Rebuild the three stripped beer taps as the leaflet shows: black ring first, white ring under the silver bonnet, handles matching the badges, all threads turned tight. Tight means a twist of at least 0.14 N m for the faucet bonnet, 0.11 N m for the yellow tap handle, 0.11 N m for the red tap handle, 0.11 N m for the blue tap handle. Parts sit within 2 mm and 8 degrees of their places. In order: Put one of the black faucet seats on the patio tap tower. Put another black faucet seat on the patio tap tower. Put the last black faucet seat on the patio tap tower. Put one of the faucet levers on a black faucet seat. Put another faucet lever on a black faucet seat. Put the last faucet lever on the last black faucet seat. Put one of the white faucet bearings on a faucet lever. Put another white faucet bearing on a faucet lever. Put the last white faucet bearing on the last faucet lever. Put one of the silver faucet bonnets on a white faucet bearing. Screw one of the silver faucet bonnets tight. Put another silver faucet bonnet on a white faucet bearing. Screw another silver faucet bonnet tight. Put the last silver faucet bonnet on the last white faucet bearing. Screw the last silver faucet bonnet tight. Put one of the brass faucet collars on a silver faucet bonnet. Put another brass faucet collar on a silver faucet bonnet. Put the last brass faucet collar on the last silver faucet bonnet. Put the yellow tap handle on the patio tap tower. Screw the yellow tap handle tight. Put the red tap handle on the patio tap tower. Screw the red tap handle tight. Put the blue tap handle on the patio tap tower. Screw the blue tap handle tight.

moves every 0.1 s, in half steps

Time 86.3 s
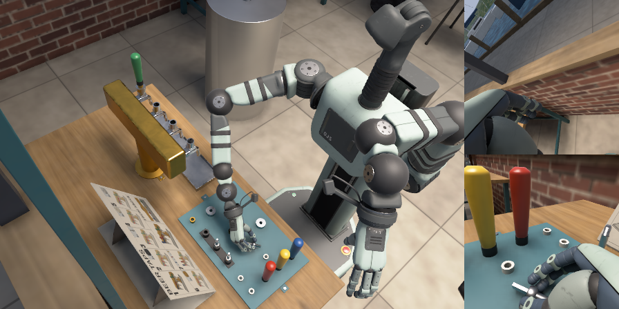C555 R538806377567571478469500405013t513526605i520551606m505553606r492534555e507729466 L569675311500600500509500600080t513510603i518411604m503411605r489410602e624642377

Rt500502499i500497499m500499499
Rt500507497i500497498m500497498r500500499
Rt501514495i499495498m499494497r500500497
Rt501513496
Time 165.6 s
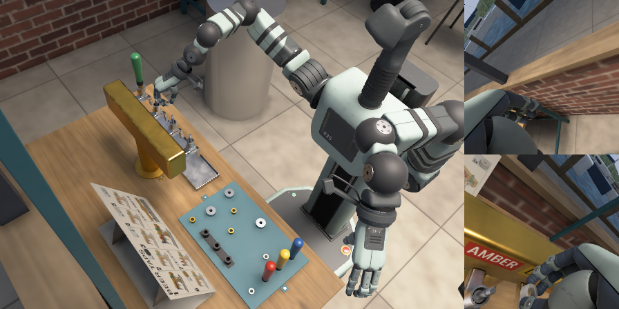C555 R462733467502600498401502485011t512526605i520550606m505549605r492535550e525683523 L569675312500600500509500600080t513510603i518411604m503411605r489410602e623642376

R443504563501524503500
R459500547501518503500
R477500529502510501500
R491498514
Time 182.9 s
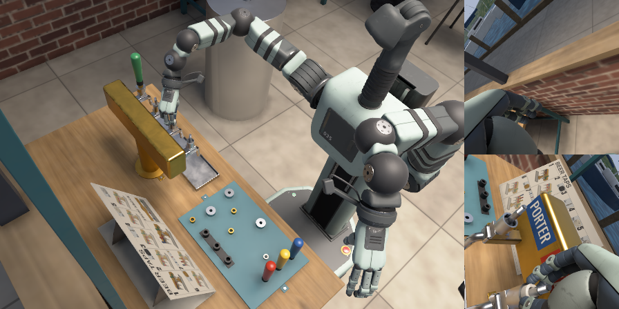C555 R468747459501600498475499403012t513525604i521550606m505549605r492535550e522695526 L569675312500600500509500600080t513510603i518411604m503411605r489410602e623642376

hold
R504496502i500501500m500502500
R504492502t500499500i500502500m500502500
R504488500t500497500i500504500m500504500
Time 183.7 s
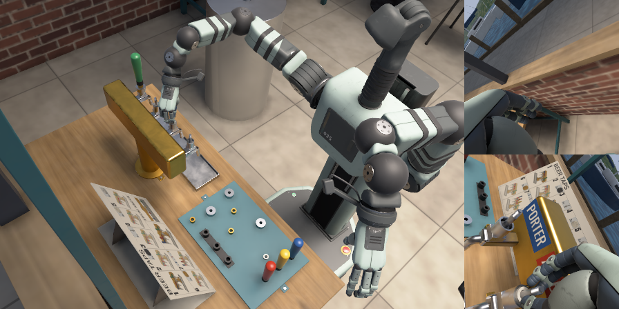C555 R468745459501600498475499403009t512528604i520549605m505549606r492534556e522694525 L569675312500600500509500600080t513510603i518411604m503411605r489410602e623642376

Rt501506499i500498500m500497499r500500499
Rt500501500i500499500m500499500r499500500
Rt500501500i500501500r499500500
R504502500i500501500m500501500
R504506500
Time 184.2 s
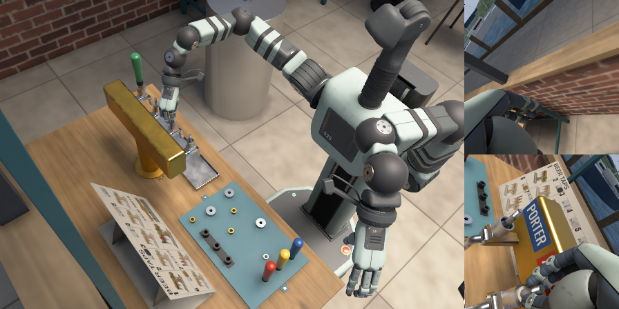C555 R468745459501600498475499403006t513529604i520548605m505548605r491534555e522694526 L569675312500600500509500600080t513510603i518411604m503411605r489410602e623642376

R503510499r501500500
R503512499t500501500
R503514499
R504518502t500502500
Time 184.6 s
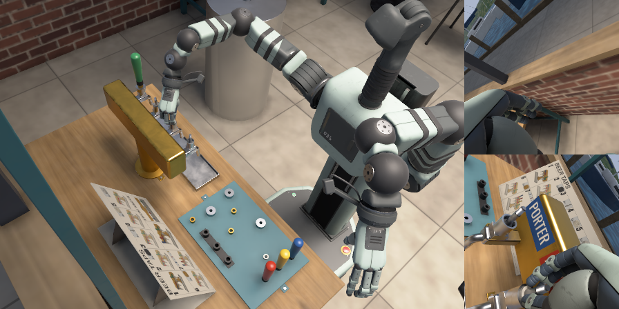C555 R468747459501600498475498403006t512529605i520549605m505547604r492534555e522695526 L569675312500600500509500600080t513510603i518411604m503411605r489410602e623642376

R503522504
R503526504m500502502
R503526504t501504499m500503503
hold
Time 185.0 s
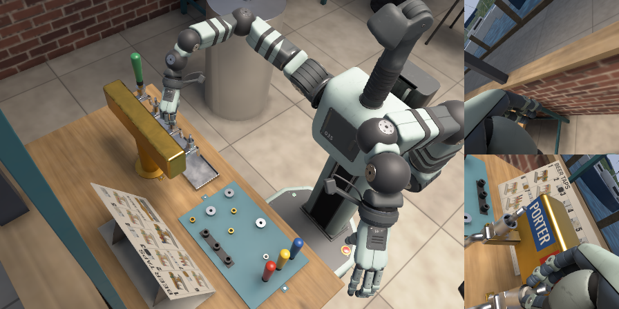C555 R468747459500600498475498403006t512529605i520549605m505547603r492534555e522695526 L570675312500600500509500600080t513510603i518411604m503411605r489410602e623642376

hold
R502518505t501500499i500504500m500509504
R502510505t501496499i500507500m500514504
R503502504t501493499i500508500m500518503
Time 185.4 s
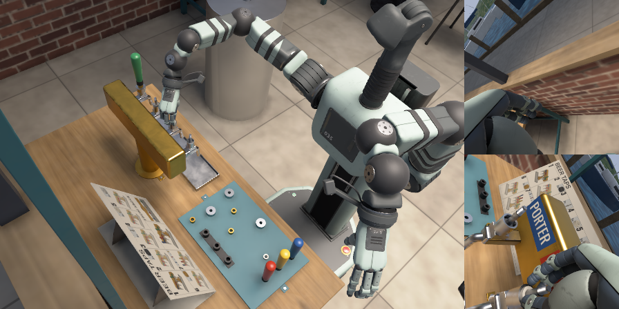C555 R468747459500600498475498403009t512528604i520552605m505547603r492534555e522695526 L569676311500600500509500600080t513510603i518411604m503411605r489410602e623642376

R501494503t501492500m500519504
R502484501m500508501
R506472501t500498501m500497499
R507454499m500494498
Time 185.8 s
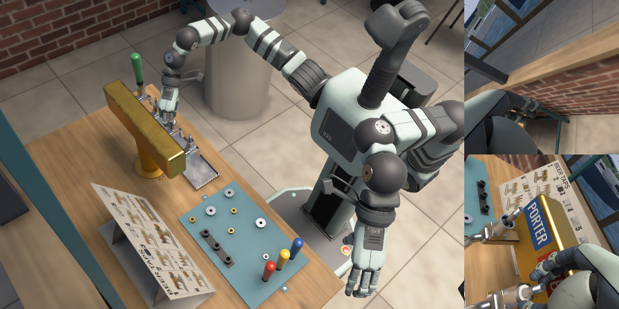C555 R467745459501600499475499403027t513520604i520557605m505563607r492534555e522694526 L569675312500600500509500600080t513510603i518411604m503411605r489410602e623642376

R507440495m500495499
R522440477500502500500
R542448456500504500500t500499500i500502500m500501500
R559476438500504500500t500497500i500503500m500503500
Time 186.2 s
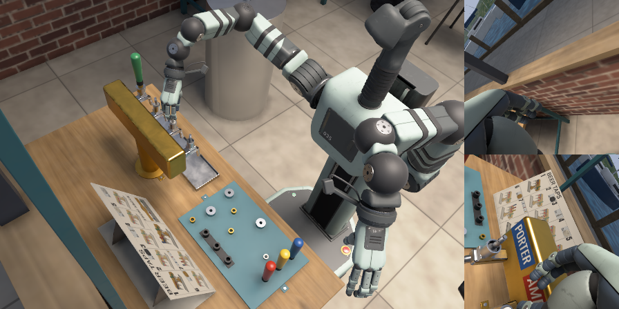C555 R472733454501600498474499403025t513521605i520558605m505558605r492534555e523689524 L569675312500600500509500600080t513510603i518411604m503411605r489410602e623642376

R569506427500504500500i500503500
R572520424500506500500
R572522421500506500500e486492478
R572524421500504500500
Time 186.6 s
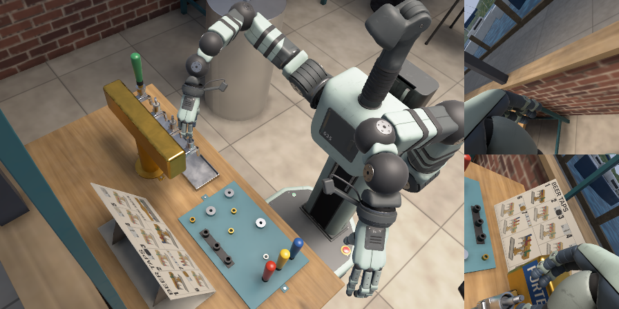C555 R485735440501600499471499404030t513518605i520560605m505561605r492534555e522687521 L569675312500600500509500600080t513510603i518411604m503411605r489410602e623642376

R573526422498504499500
R572528424498506499500
R570534425498506499500
R569538427500506500500
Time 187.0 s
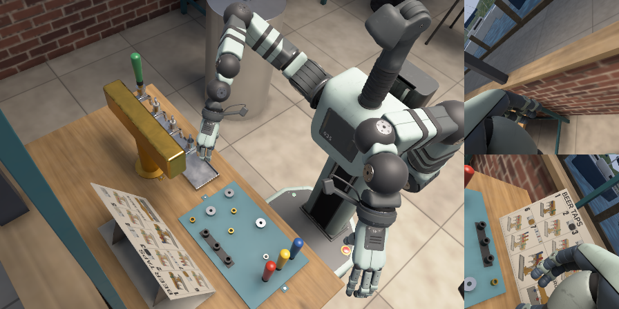C555 R501742420502600499466500406030t513518605i520561605m505561605r492534555e518681510 L569675312500600500509500600080t513510603i518411604m503411605r489410602e623642377

R567542430500506500500
R565548431498506499500
R563552430497506501500e480492399
R561556434499506502500e483500389
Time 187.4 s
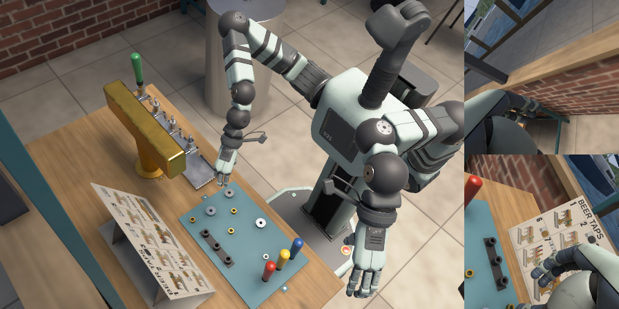C555 R513751407502600500462500407030t513518605i520561605m505561605r492534555e514676490 L569675312500600500509500600080t513510603i518411604m503411605r489410602e623642377

R560560436500504500500
R559564438498504499500
R557566441498506499500
R557566443500506500500
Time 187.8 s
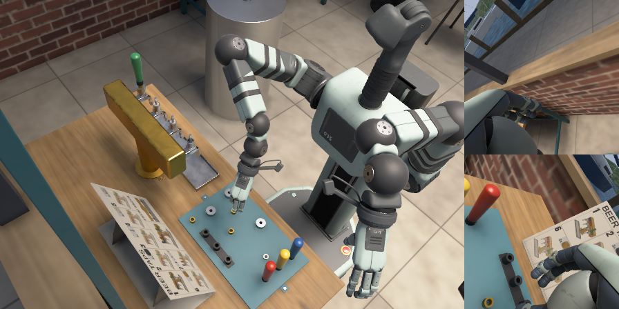C555 R527767391502600500458501409030t513518605i520561605m505561605r492534555e513678464 L569676311500600500509500600080t513510603i518411604m503411605r489410602e624642376

R555568442499506502500
R555568442499506502500
R555568442500504500500e531558404
R556568440500504500500e536564413
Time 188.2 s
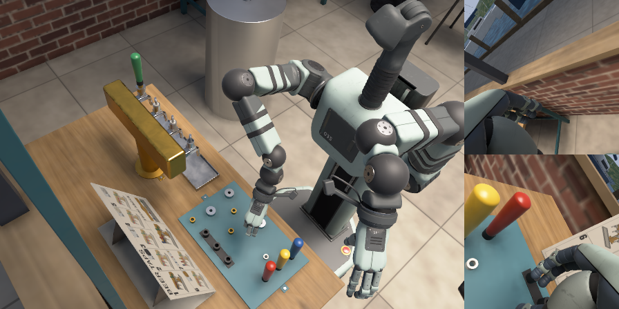C555 R539782377502600500454501411030t513518605i520561605m505561605r492534555e519688440 L569676311500600500509500600080t513510603i518411604m503411605r489410602e624642377

R554568444500506500500e541568420
R546568451e541564433
R535566464497502501500e535560450
R520550481497502501500
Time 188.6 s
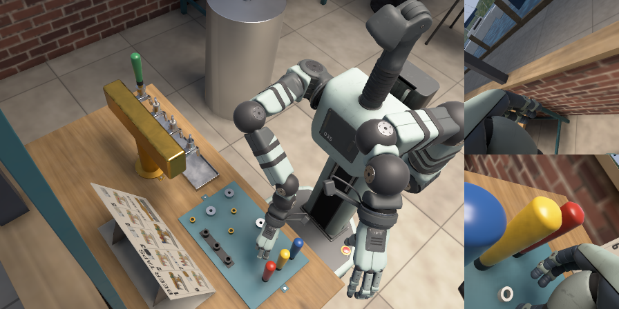C555 R549798366501600500451501413030t513518605i520561605m505561605r492534555e528702425 L569676311500600500509500600080t513510603i518411604m503411605r489410602e624642377

R509534495
R502516501
R498504504
hold
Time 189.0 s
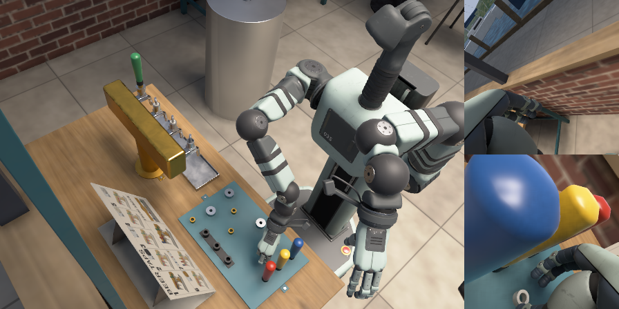C555 R550803365501600500451500413030t513518605i520561605m505561605r492534555e530706423 L569675311500600500509500600080t513510603i518411604m503411605r489410602e624642377

hold
hold
hold
R498498504
hold
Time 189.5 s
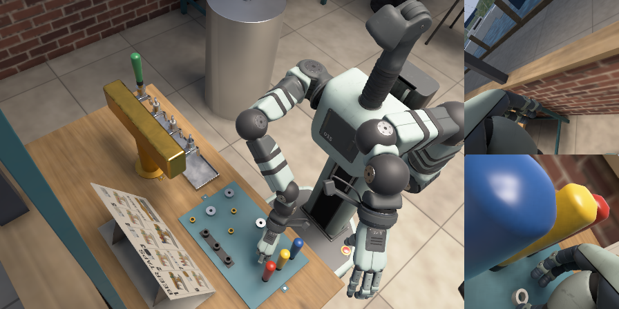C555 R549802365501600500451500413030t513518605i520561605m505561605r492534555e529705423 L569676311500600500509500600080t513510603i518411604m503411605r489410602e624642377

hold
hold
R500508504
R500518504
R501522503
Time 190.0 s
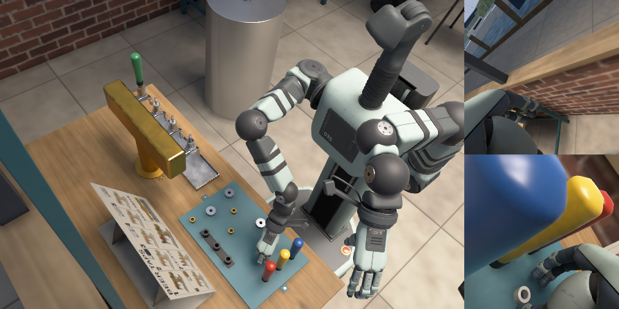C555 R549804366501600500451500413030t513518605i520561605m505561605r492534555e529707423 L569676311500600500509500600080t513510603i518411604m503411605r489410602e624642377

R501520503t500504500i500498500m500498500
R501510503t500507500i500495500m500495500
R501502503i500495500m500495500
Rt500506500i500495500m500495500
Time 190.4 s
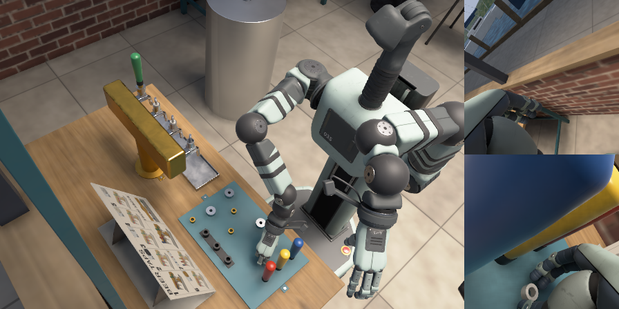C555 R549807366501600500451500413021t513523605i520557605m505557605r492534555e530709423 L569676311500600500509500600080t513510603i518411604m503411605r489410602e624642377

Rt500505500i500495500m500495500
Rt500505500i500495500m500495500
Rt500506500i500495500m500494500
Rt500501500i500499500m500494500
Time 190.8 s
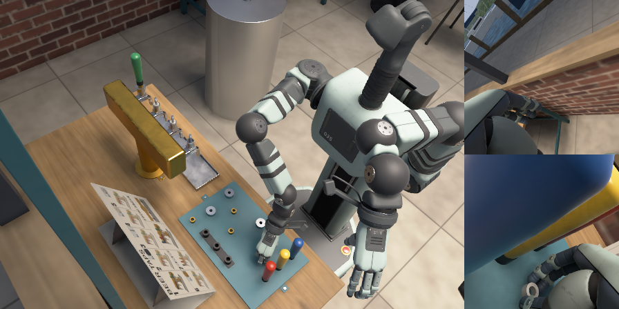C555 R549807366501600500451500413013t513527605i520552606m505552606r492534555e530709423 L569675311500600500509500600080t513510603i518411604m503411605r489410602e624642377

Rt500505498i499498499m500499499
R499498502t500509497i499496499m500498498r500500498
R499488502t500508498i499497499m500500499
R498472504t500506498m500498499r500500497
